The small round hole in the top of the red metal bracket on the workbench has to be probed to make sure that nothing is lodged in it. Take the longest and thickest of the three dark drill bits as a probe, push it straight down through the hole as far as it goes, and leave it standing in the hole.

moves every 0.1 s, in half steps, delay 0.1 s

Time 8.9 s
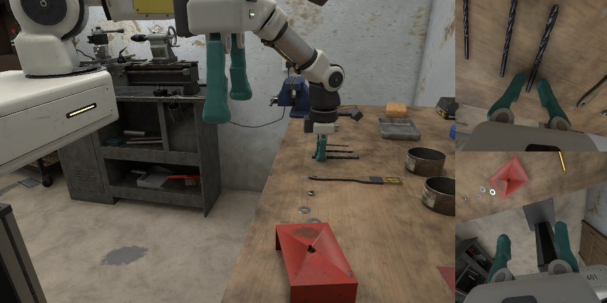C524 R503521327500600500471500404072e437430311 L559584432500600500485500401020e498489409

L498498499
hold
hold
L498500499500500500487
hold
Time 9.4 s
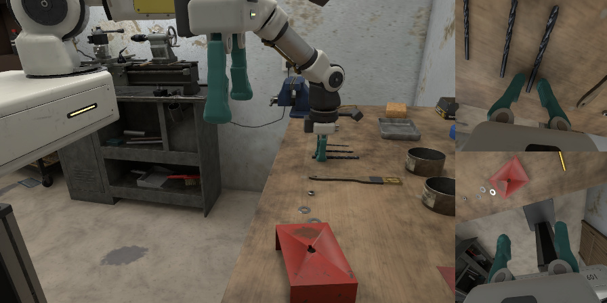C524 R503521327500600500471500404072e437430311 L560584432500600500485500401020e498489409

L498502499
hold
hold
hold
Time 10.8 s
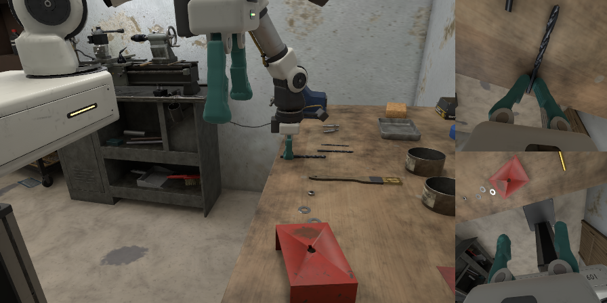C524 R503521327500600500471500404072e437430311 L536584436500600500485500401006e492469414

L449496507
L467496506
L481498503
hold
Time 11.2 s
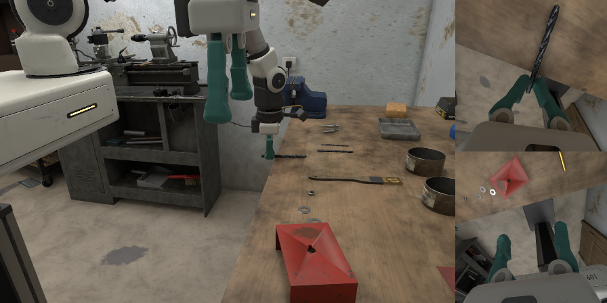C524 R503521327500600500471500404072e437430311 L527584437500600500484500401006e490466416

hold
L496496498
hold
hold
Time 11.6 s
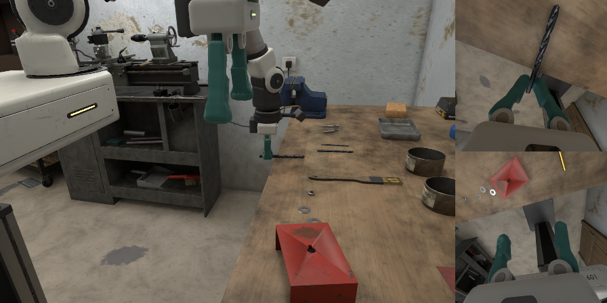C524 R503521327500600500471500404072e437430311 L526584438500600500485500401006e490466416

hold
L498498499500500500510
hold
hold
hold
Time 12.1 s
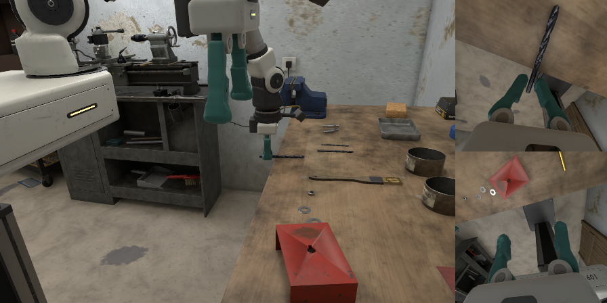C524 R503521327500600500471500404072e437430311 L526584438500600500484500401016e490466416

L499500497
L499504497
L498504499
hold
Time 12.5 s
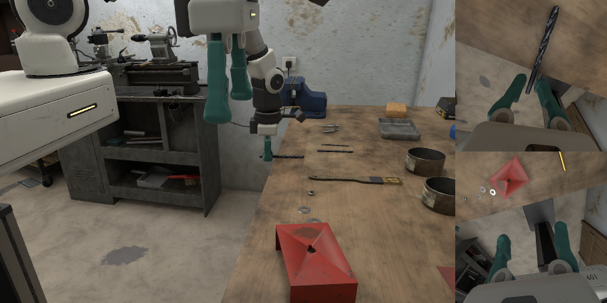C524 R503521327500600500471500404072e437430311 L526585437500600500485500401016e490467416

hold
L496498498501500498484
hold
hold
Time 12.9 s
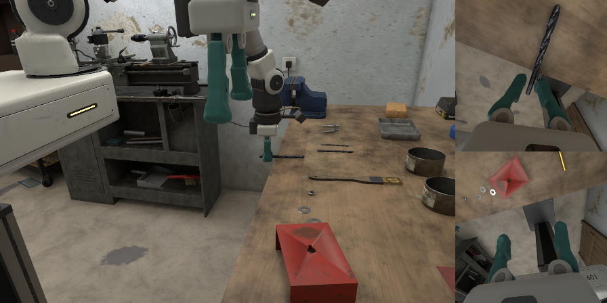C524 R503521327500600500471500404072e437430311 L526585438500600500485500401016e490467416

hold
hold
hold
hold
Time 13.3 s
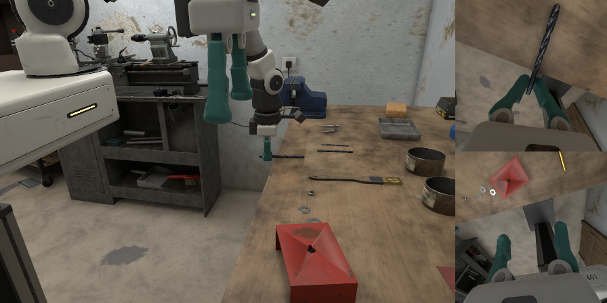C524 R503521327500600500471500404072e437430311 L526585438500600500484500401006e490467416

hold
L500484496
L501472494498498499500
L503464488492492499500
L506464481486484496500
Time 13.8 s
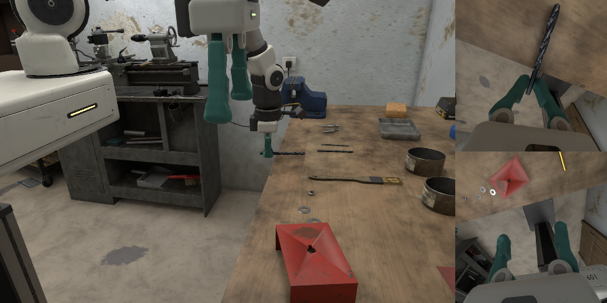C524 R504521327500600500471500404072e437430311 L526582437501600500486500401006e489464416

L513462471482476497500
L516460463477472497500
L518458458476470496500
L518460453476470496500
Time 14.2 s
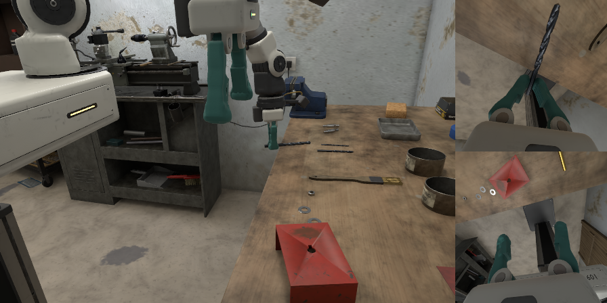C524 R503521327500600500471500404072e437430311 L530574430505599485506485401006e485459418

L517464451475470498500
L518466449474470500500
L518468449473470502500
L516468448472472503500
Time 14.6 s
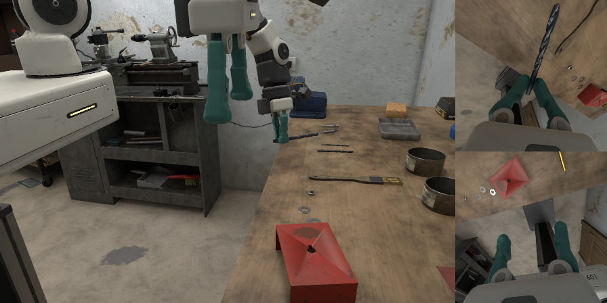C524 R503521327500600500471500404072e437430311 L533568421509595471524470408006e483456419

L515470445472472503500
L515470445472472503500
L513472445472472505500
L511472444471472507500
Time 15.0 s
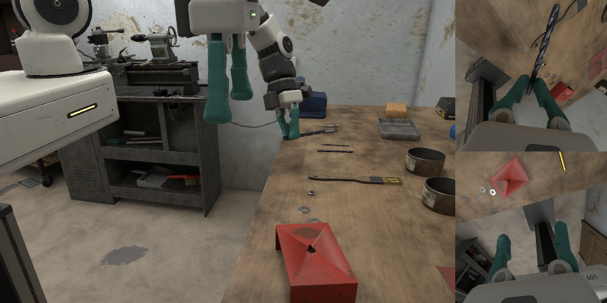C524 R503521327500600500471500404072e437430311 L538561408515588454544453424006e481454420

L511474444471474507500
L511474444473476508500
L507476442472476510500
L507476442471476512500
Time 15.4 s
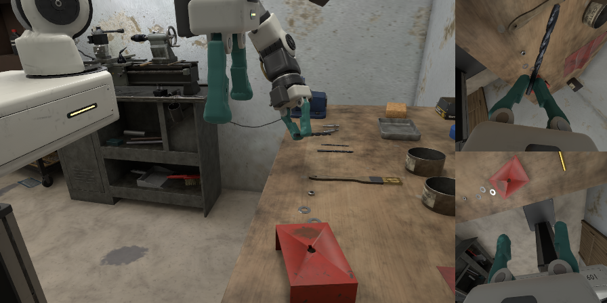C524 R503521327500600500471500404072e437430311 L540556397519578441560443444006e481454420

L506476441469476511500
L506476441469478511500
L503478442470478513500
L502478440470480515500
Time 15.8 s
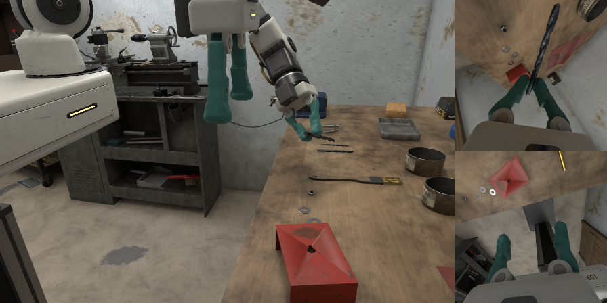C524 R503521327500600500471500404072e437430311 L542552385523566429573440467006e481455421

L499478441470482515500
L499480441470482515500
L497480440469482517500
L495480441469484517500e499524522
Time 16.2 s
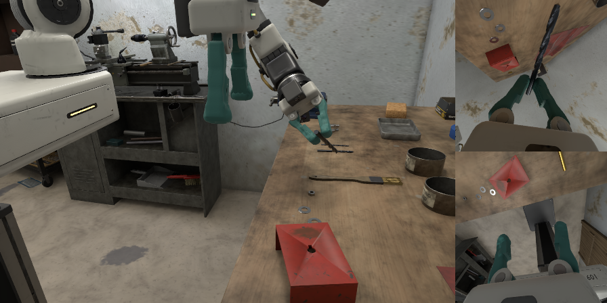C524 R503521327500600500471500404072e437430311 L542549374526555420582443487006e482457422

L493482440469486517500e501528524
L490484441469486517500
L488484441468488519500
L488486441468488519500e502544525
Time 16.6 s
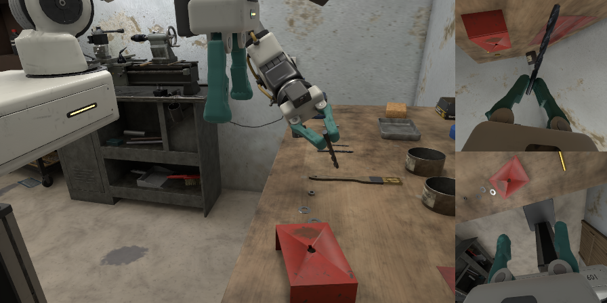C524 R503521327500600500471500404072e437429311 L541545362528539412589454508006e482462426

L487486440467490521500e502548527
L483486443467490521500
L481490444467492521500
L477494442469494522500
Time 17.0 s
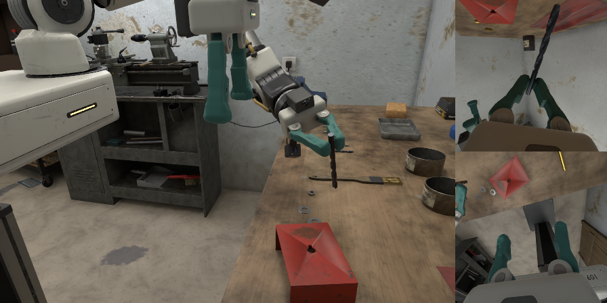C524 R503521327500600500471500404072e437429311 L538543349530521407593474525006e483473430

L474496443469496522500e505562513
L473498447470496520500e499570517
L476502459473498517500e500564511
L478506469478498515500e499558506
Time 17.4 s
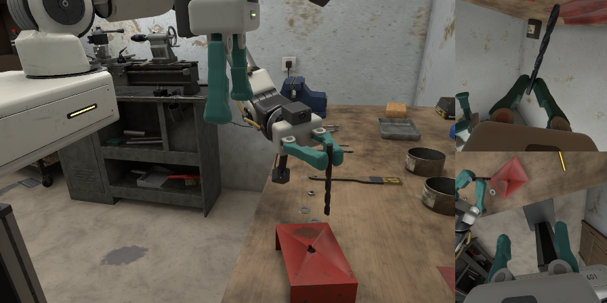C524 R503521327500600500471500404072e437430311 L534543339531507405595492530006e484482432

Re502496501 L483512478487500510500e498548504
L487516484494500504500e500534500
Le501518498
hold
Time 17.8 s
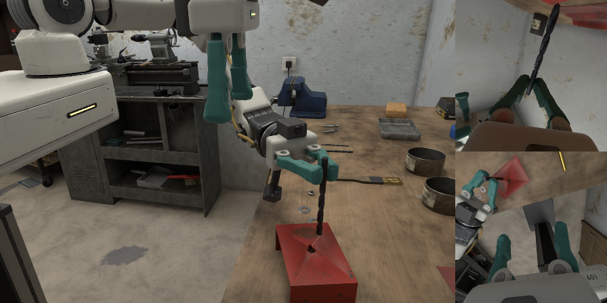C524 R504521327500600500471500404072e437429311 L532546335531500405595500531006e484493433

hold
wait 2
L494498498
L493500495
L491500492
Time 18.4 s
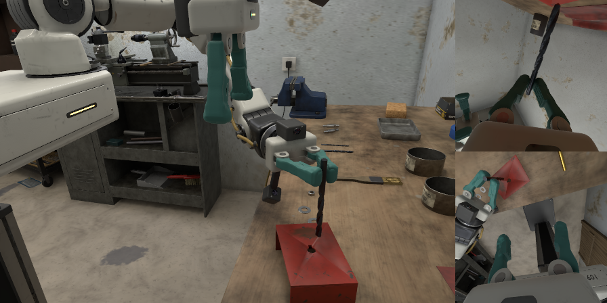C524 R503521327500600500471500404072e437429311 L531546335531500405595500531006e484493433

L489500491
L489500491
L490502493
L492504494
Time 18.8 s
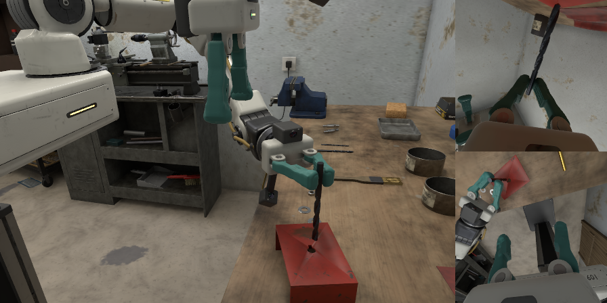C524 R503521327500600500471500404072e437429311 L530546333531500405595500531006e484494433

L492506494
L493508495
L497508497
L498508499
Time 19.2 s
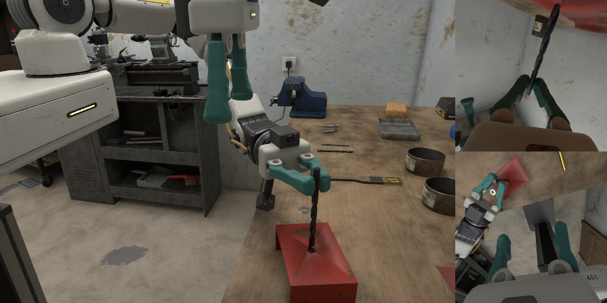C524 R503521327500600500471500404072e437429311 L529548333531500405595500531006e484496433

L496510498
L496510498
L496510498
L498510499
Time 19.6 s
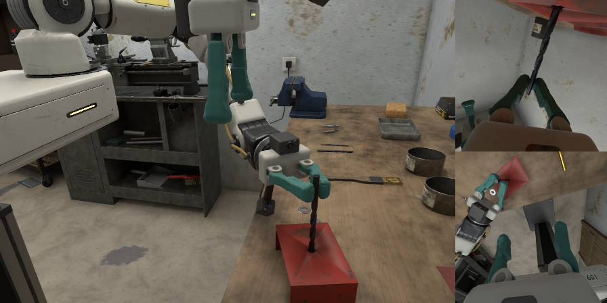C524 R503521327500600500471500404072e437429311 L529550333531500405595500531006e484498432

L498510499
L498510499
L496510498
L496510498
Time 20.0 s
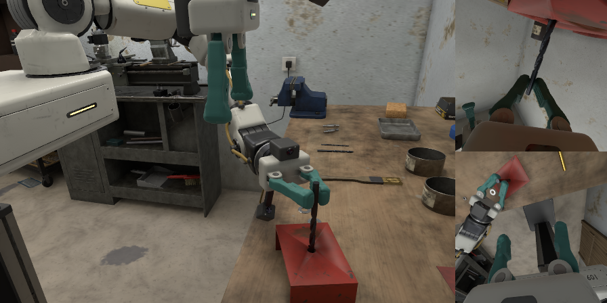C524 R503521327500600500471500404072e437429311 L529553333531500405595500531006e484499431

L498510499
L498510499
L496510498
L496510498
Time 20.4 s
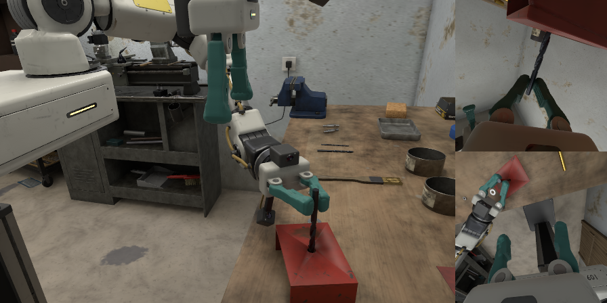C524 R503521327500600500471500404072e437429311 L529555333531500405595500531006e485501431

L498510499
L499510497
L497510497
L496508498
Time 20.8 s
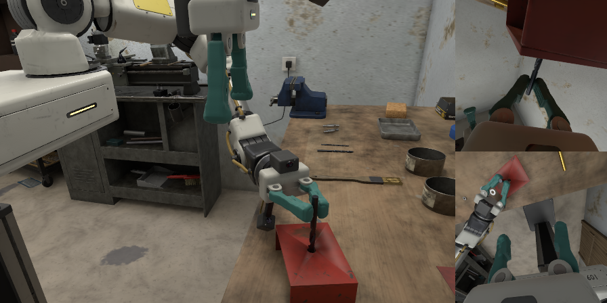C524 R503521327500600500471500404072e437429311 L529558332531500405595500531006e485503430

L497508501
L498508499
L498506499
L496504498
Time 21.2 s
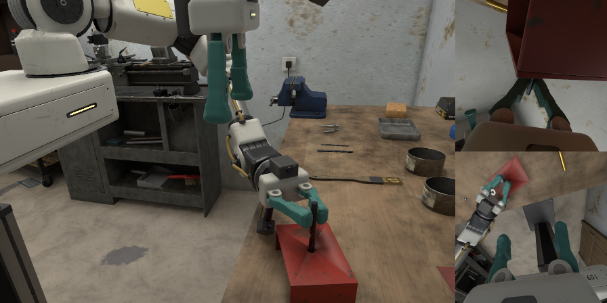C524 R503521327500600500471500404072e437429311 L529560333531500405595500531006e485504429

L496504498
L498504499
L498504499e495512502
L498498499e500500500
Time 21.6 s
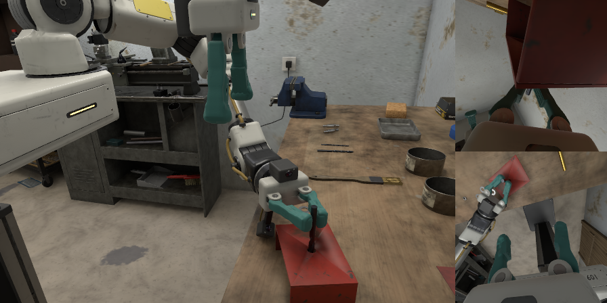C524 R503521327500600500471500404072e437429311 L529561333531500405595500531006e485504429

hold
hold
hold
L496498498
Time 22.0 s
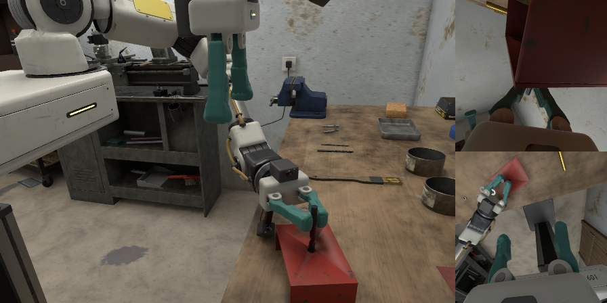C524 R503521327500600500471500404072e437430311 L529561333531500405595500531006e485504429

hold
L498498499500500500534
L498498499
hold
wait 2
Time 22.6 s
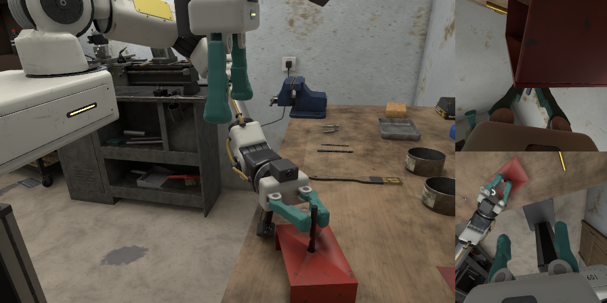C524 R503521327500600500471500404072e437429311 L529561333531500405595500531032e485504429

hold
L497498501
L493496512e491500511
L487494529e478500525
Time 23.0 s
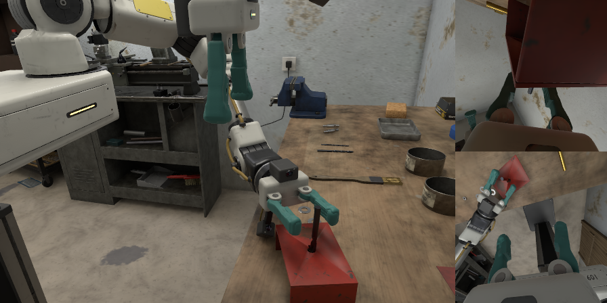C524 R503521327500600500471500404072e437429311 L529561333531500405595500531040e484504430

L481482550e467486540
L475466568e456472553
L475446568e454456552
L478434556e460442542
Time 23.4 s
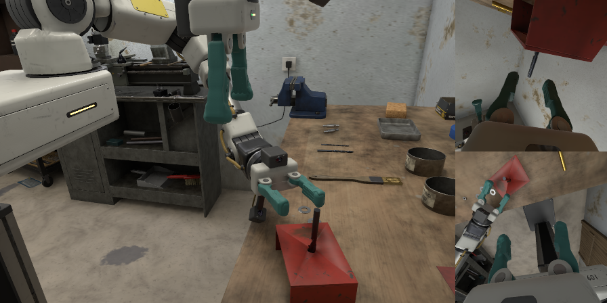C524 R503521327500600500471500404072e437429311 L526558342531500405595500531040e478502437

L485438535e477442523
L491450520
L495468507
hold
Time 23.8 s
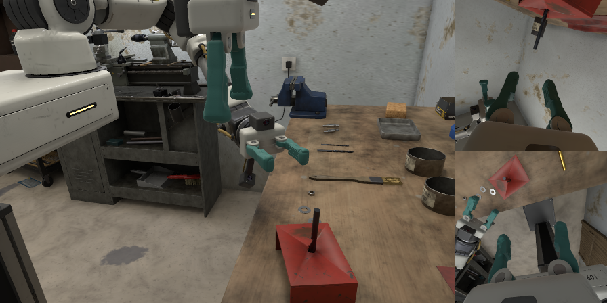C524 R503521327500600500471500404072e437429311 L523545352531501405595500531040e471489444

hold
hold
hold
hold
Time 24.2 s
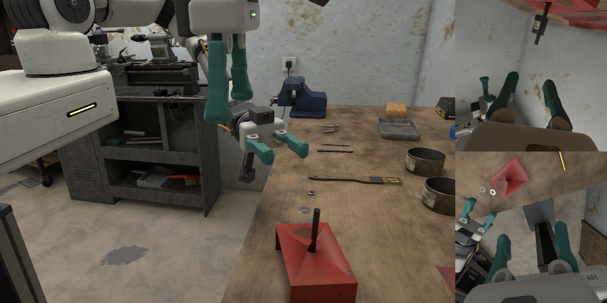C524 R503521327500600500471500404072e437429311 L523545352531500405595500531040e471489444

hold
hold
hold
hold
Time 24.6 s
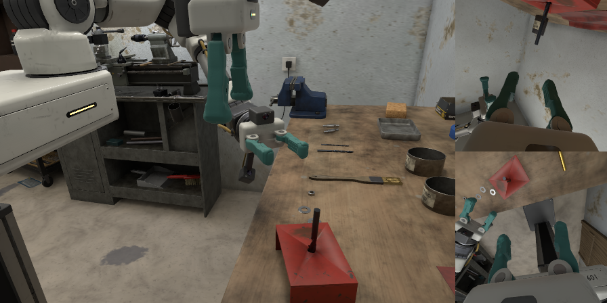C524 R503521327500600500471500404072e437429311 L523545351531500405595500531040e471489444

hold
hold
hold
hold
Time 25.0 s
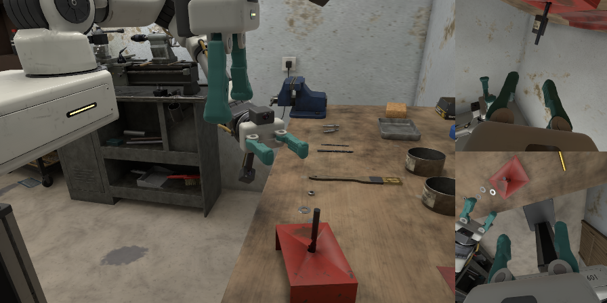C524 R503521327500600500471500404072e437429311 L523545351531500405595500531040e471489444

done
